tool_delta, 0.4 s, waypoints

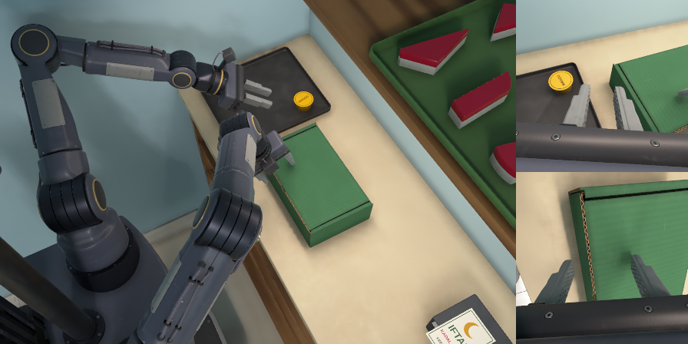R -17 1104 683, 32 93 16, 84 -36 42, 68. L -40 1035 849, 85 53 2, 2 0 -100, 28. Base. Camera 1194, -5 85 52, 100 6 0

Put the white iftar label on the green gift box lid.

R426518464486500501460 L500500500500500500500 B500501500
